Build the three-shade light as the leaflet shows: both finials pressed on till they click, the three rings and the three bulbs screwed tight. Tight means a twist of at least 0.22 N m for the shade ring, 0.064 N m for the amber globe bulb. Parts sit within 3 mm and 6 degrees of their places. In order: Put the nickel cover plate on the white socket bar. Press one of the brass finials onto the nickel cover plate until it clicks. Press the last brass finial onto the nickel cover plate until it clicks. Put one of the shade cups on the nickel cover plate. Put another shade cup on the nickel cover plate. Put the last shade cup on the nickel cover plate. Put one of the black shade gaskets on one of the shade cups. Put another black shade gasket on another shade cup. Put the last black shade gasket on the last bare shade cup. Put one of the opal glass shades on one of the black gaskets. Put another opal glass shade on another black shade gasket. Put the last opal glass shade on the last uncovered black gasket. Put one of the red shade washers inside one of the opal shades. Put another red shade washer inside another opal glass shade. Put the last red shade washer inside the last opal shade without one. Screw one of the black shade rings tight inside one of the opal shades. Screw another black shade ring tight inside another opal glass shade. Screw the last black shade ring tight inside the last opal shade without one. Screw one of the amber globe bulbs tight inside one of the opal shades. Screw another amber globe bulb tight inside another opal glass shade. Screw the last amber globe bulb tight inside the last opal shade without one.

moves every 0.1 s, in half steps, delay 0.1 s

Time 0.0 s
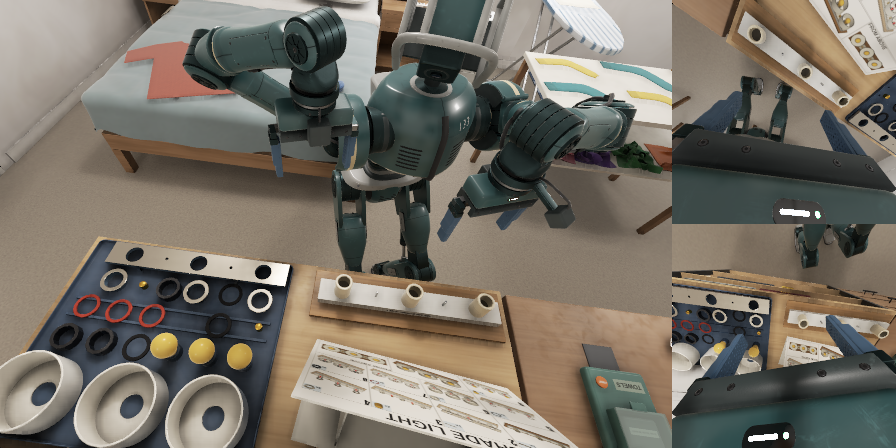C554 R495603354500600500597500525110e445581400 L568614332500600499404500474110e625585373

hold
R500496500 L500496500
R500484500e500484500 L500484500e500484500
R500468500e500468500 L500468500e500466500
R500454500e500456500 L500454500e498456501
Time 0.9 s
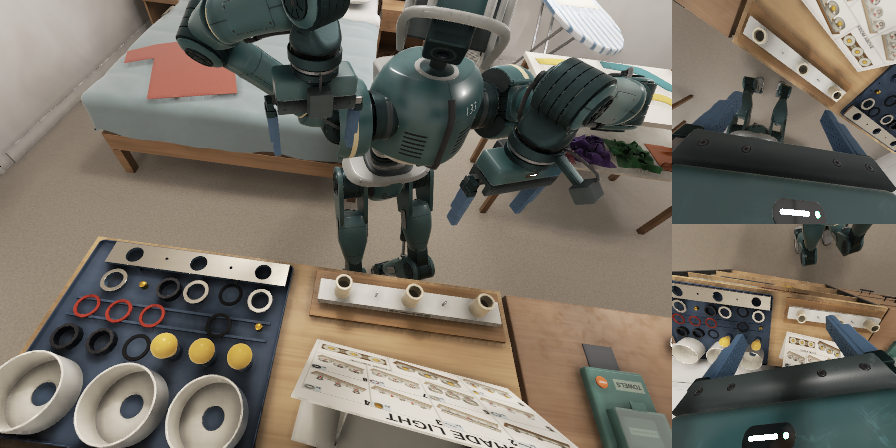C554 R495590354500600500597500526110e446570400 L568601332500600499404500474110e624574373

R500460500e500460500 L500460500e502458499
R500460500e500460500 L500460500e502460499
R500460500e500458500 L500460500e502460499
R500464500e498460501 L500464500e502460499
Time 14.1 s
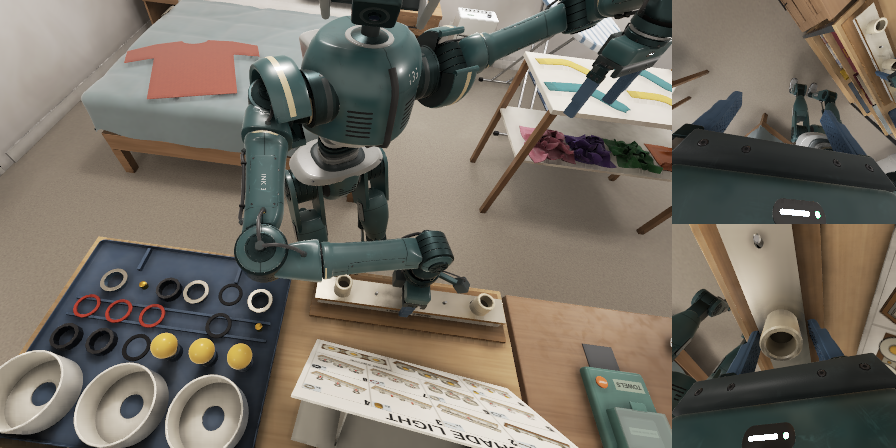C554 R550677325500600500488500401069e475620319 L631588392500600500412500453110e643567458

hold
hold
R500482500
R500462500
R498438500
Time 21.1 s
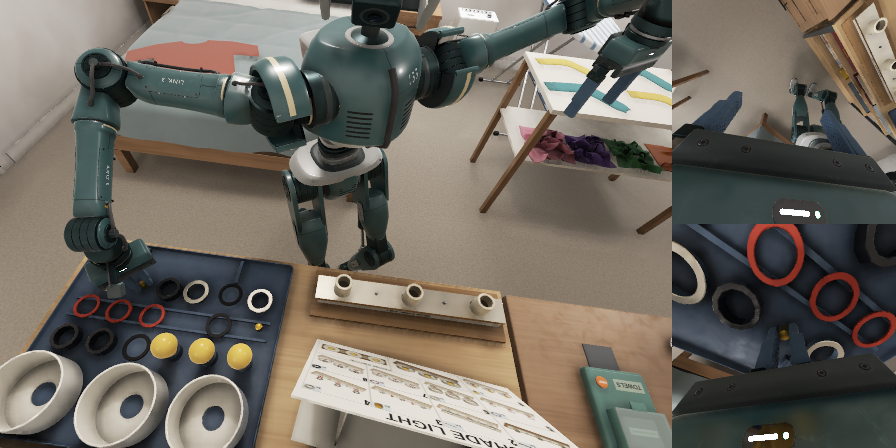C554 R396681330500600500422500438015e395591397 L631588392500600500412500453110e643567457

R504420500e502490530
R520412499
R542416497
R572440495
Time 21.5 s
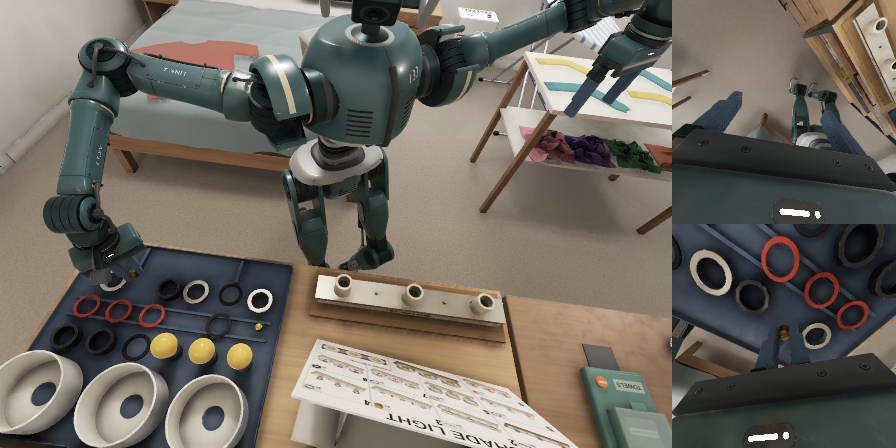C554 R398665330500600499422500438015e395588402 L631588392500600500412500453110e643567458

R596468491e499498484
R606488490e498506468
R610494490500500500500e497508458
R610498492e498508446
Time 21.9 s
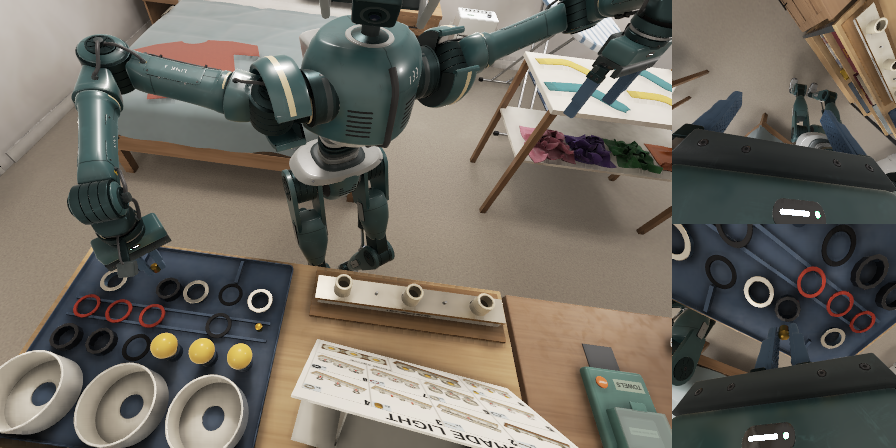C554 R416656328500600500422500438015e395587399 L631588392500600500412500453110e643567458

R610500492e499512436
R610500490e503516426
R610498490500500500500e508522415
R610500490
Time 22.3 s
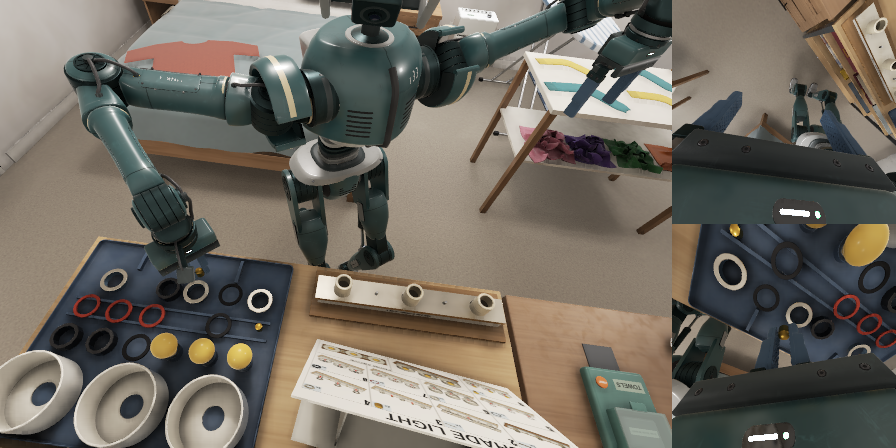C554 R440656326500600500422500438015e395590386 L631588392500600500412500453110e643567458

R610500492
R610500492
R610498492
R610500494
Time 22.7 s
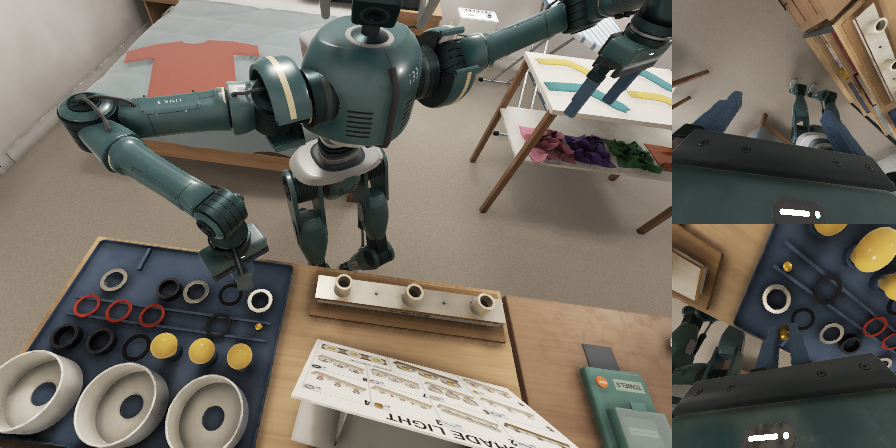C554 R464656325500600500422500438015e400596364 L631588392500600500412500453110e643567458

R610500494500500500500
R610500494
R610498496498500500500e593532407
R610498498e600522416
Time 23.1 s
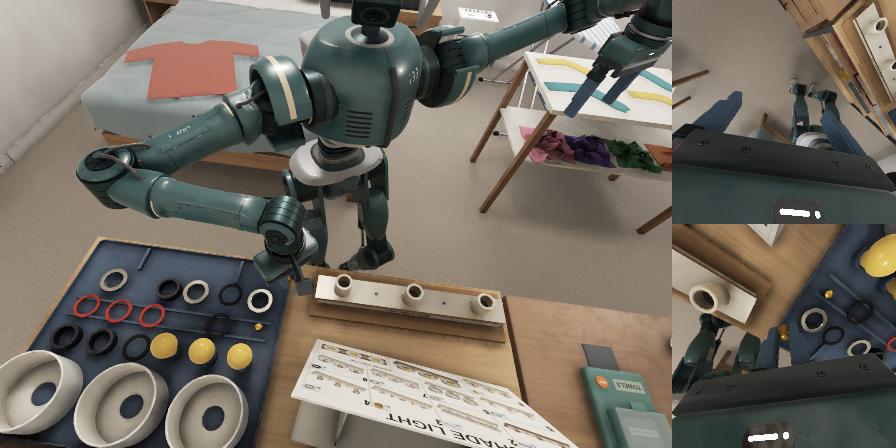C554 R487656323500600500422500438015e415605341 L631588392500600500412500453110e643567458

R610500498
R610500498500500500500
R608500500
R610500500
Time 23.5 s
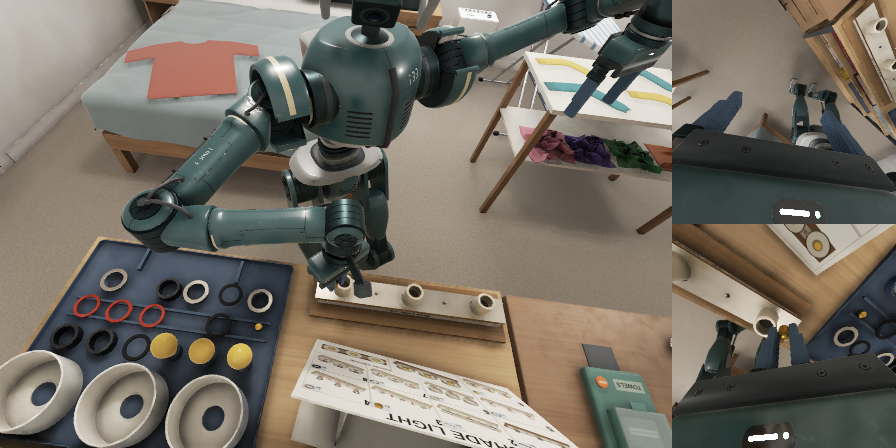C554 R511656323500600500421500438015e437610325 L631588392500600500412500453110e643567458

R610500502
R610498502
R610500502498500498500
R609500504
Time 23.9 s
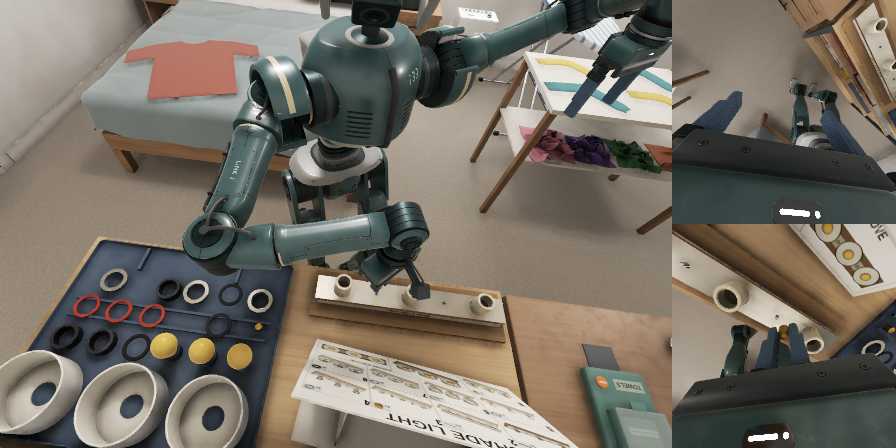C554 R535656323500600501421500438015e461612318 L631588392500600500412500453110e643567458

R609502504
R608508502
R604516502
R584532502
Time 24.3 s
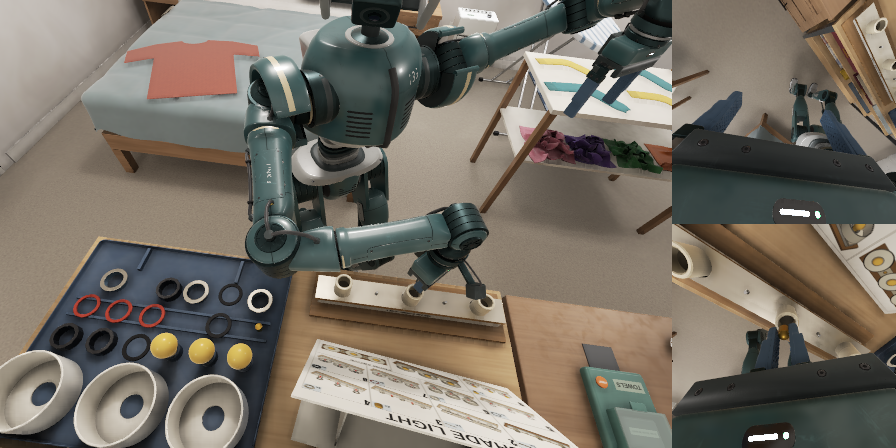C554 R558657324500600500421500438015e485612318 L631588392500600500412500453110e643567458

R560544500
R532544498
R510536497
R500520498
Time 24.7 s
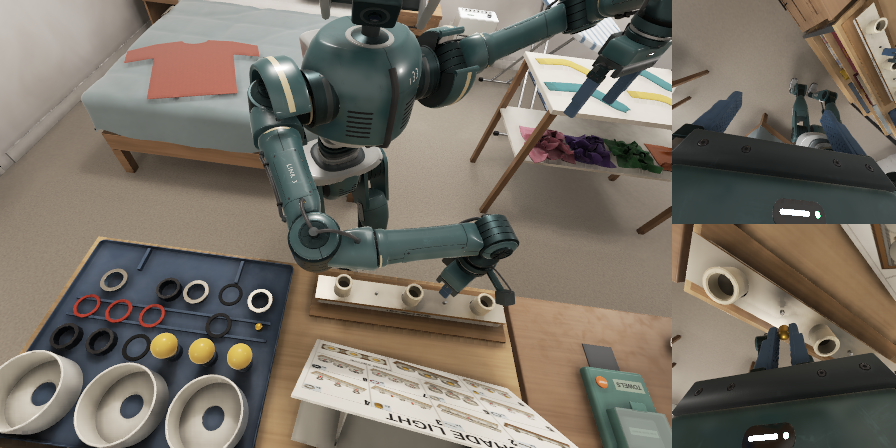C554 R572665325500600500421500438015e498616322 L631588392500600500412500453110e643567458

R498508500498500500500
hold
hold
hold
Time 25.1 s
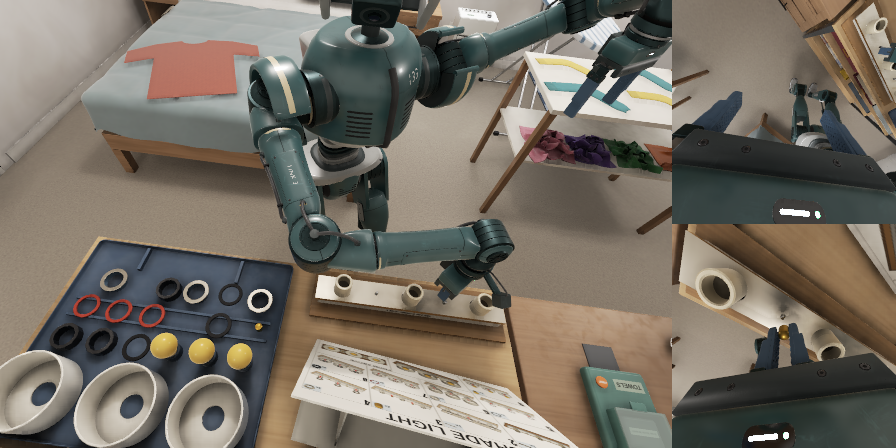C554 R572667325500600499421500438015e497616322 L631588392500600500412500453110e643567458

R505502488
R512508479
R511514483
R504516494
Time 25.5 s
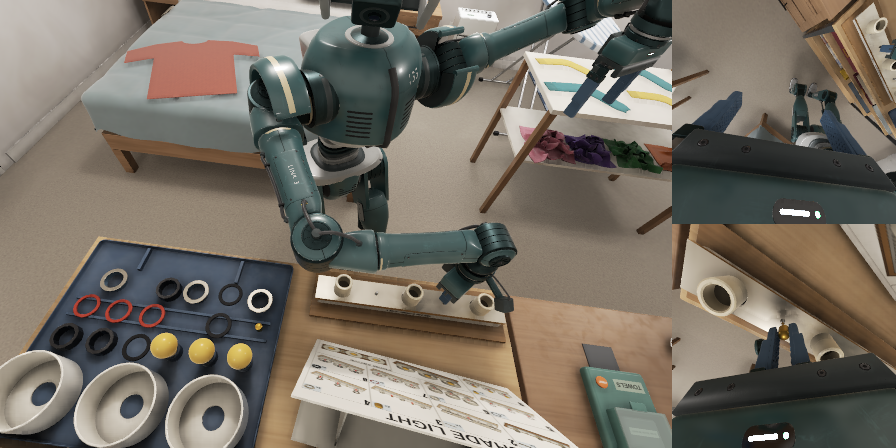C554 R574668322500600500421500438015e499616323 L631588392500600500412500453110e643567458

R500518498
R500518498
R500518498
R500516498
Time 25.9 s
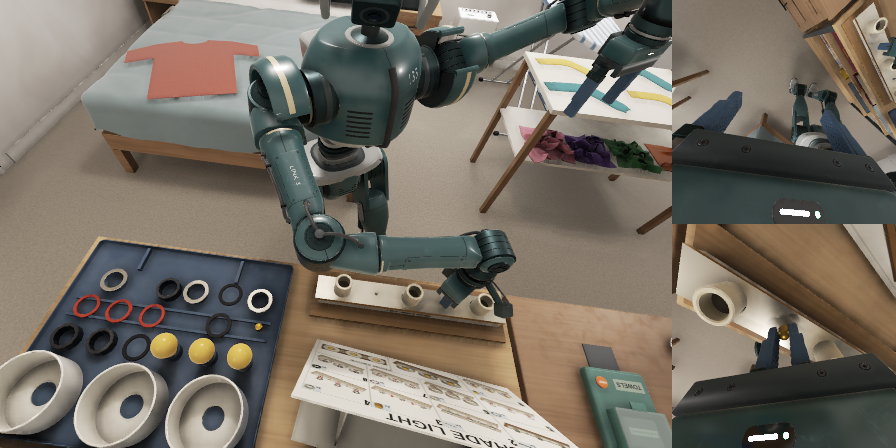C554 R574672322500600500421500438015e499618323 L631588392500600500412500453110e643567458

R500510498
hold
hold
R500502496
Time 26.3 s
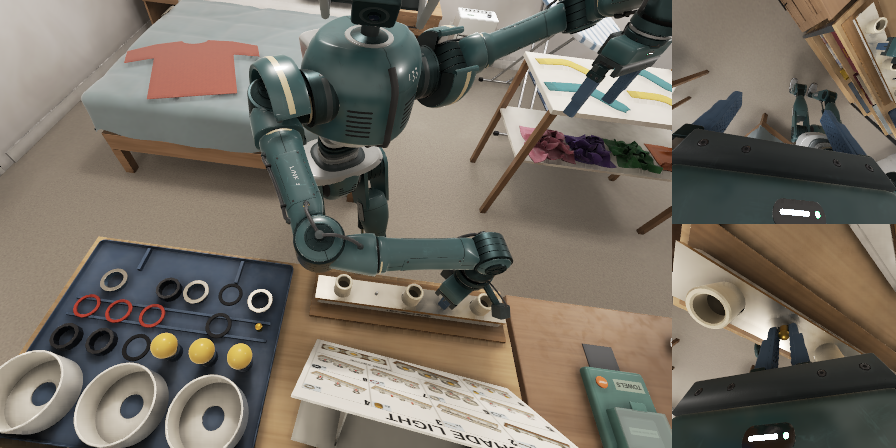C554 R574673322500600500421500438015e499618324 L631587392500600500412500453110e643567458

R500496496
hold
hold
hold
R502500496
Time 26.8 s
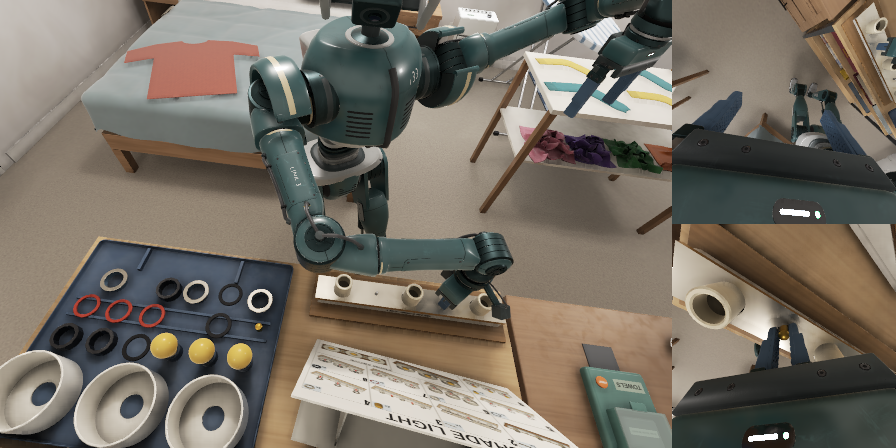C554 R574673322500600500421500438015e499618324 L631588392500600500412500453110e643567458

R502506496
hold
hold
R500502496
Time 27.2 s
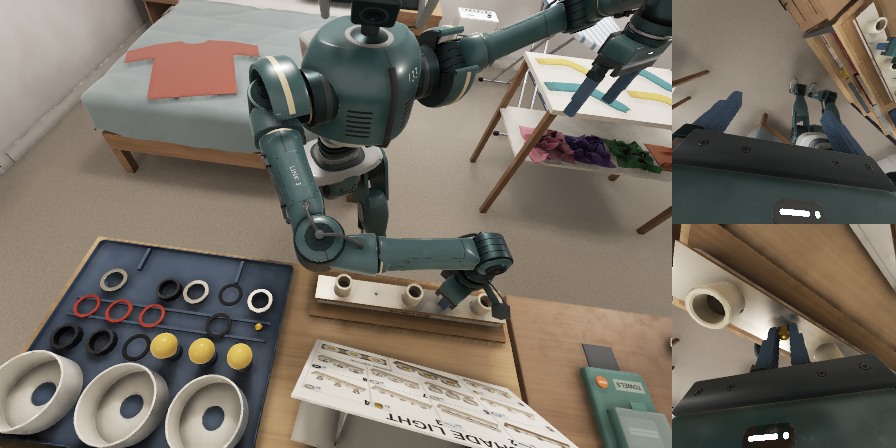C554 R574673322500600500421500438015e499618324 L631587392500600500412500453110e643567458

R500500496
hold
hold
R502500496500500500521
hold
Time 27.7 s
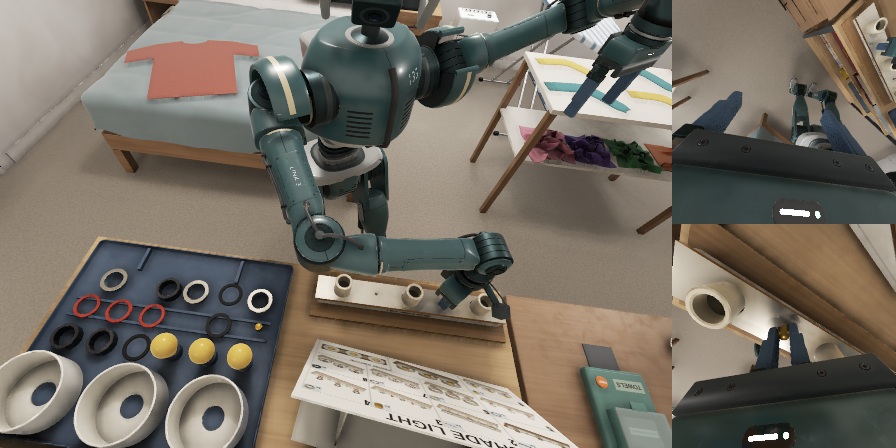C554 R574673322500600500421500438015e499618324 L631588392500600500412500453110e643567458

hold
hold
hold
hold
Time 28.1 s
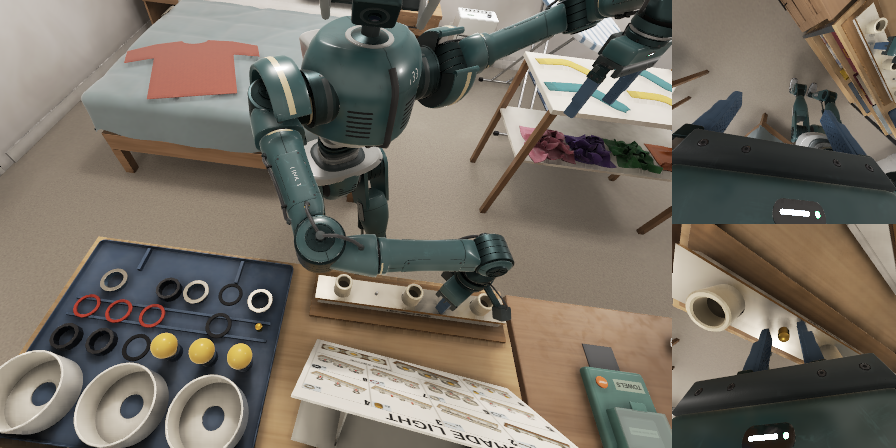C554 R574673321500600500421500438036e499618324 L631588392500600500412500453110e643567457

hold
hold
R500482500
R496462500
R486442501
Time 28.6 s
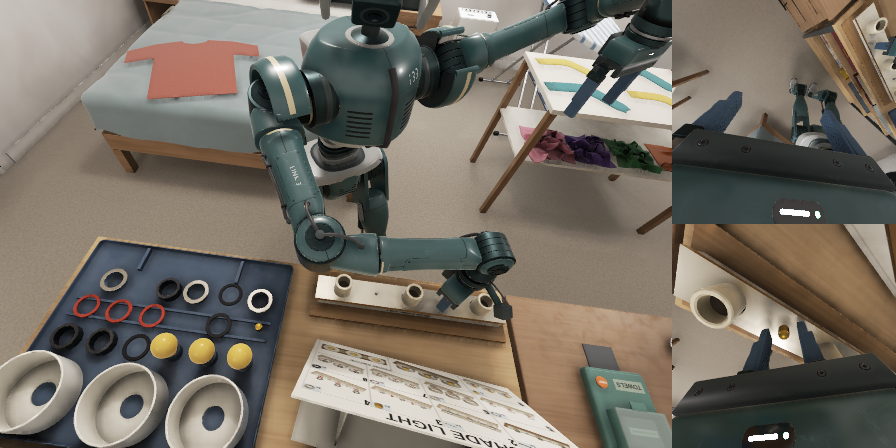C554 R574671322500600500421500438036e499618324 L631588392500600500412500453110e643567458

R468434502
R438446501
R410466501
R394484500
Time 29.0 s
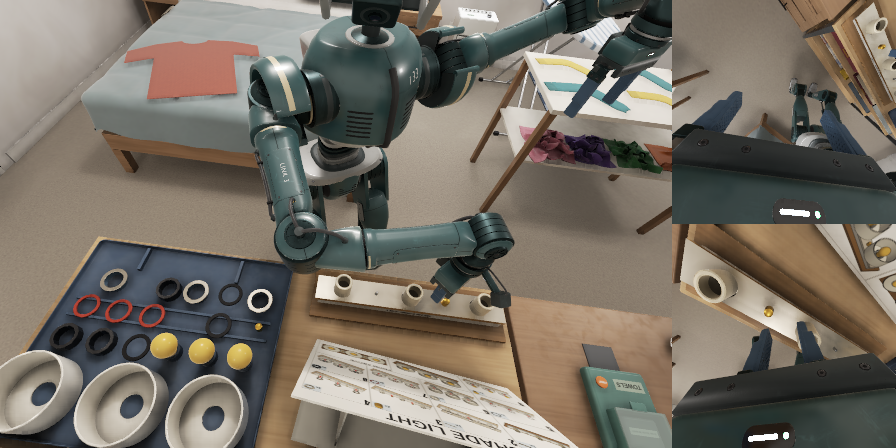C554 R564659322500600499421500438036e492612320 L631588392500600500412500453110e643567458

R390494500
R390500500
R388502500
R388502500
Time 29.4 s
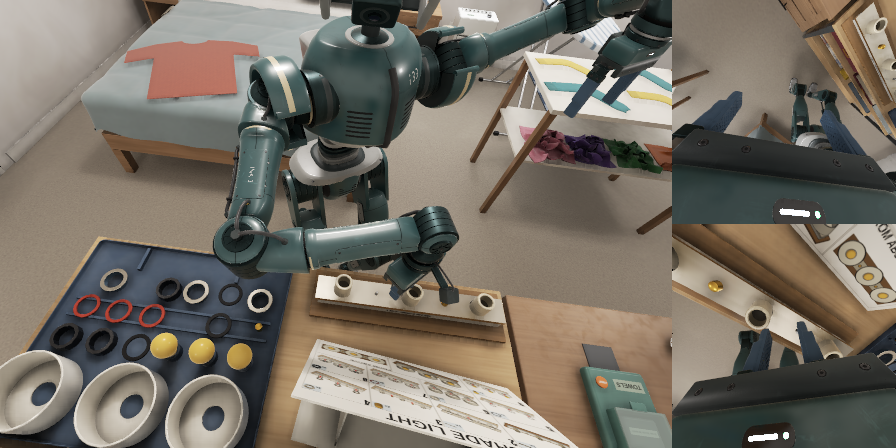C554 R541657322500600499421500438036e470613317 L631588392500600500412500453110e643567458

R390502500
R390502498
R389502496
R389502494502500500500
